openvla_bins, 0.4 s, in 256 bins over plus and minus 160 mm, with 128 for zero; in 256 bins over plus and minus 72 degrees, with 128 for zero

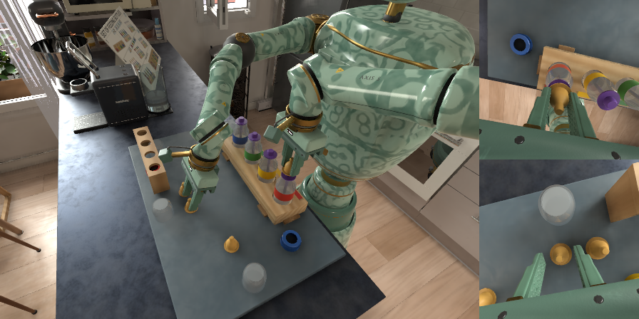R -129 103 639, -33 78 53, -46 -63 63, 42. L 119 15 573, -3 72 69, -45 -63 63, 25. Base. Camera 572, 3 -72 -69

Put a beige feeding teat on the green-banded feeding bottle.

128 138 137 128 128 128 97 128 136 136 128 128 128 29 128 128 128
